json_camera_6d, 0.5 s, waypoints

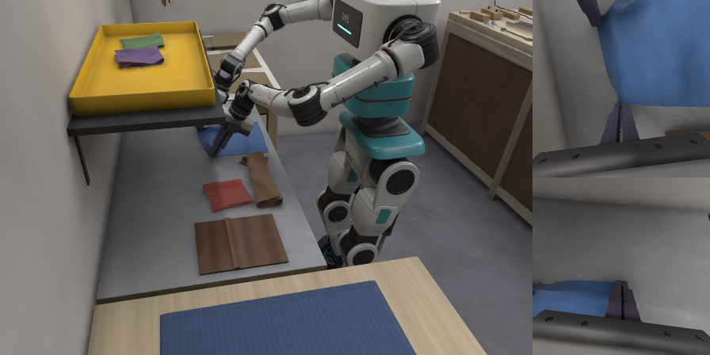R -253 -195 1588, -49 80 35, -20 -49 85, 2. L -180 -84 1427, -51 72 47, 84 32 43, 6. Base. Camera 756, 1 -83 -56
{"right": {"position": [-0.253, -0.195, 1.588], "rotation": [-0.848, -0.342, -0.404, -0.205, -0.492, 0.846], "gripper": 0.002}, "left": {"position": [-0.180, -0.084, 1.427], "rotation": [-0.162, -0.619, 0.769, 0.842, 0.319, 0.434], "gripper": 0.006}, "base": [0.000, 0.000, 0.000]}

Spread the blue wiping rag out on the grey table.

{"right": {"position": [-0.253, -0.196, 1.589], "rotation": [-0.848, -0.342, -0.404, -0.205, -0.492, 0.846], "gripper": 0.023}, "left": {"position": [-0.180, -0.089, 1.426], "rotation": [-0.162, -0.618, 0.769, 0.842, 0.320, 0.435], "gripper": 0.023}, "base": [0.000, 0.000, 0.000]}
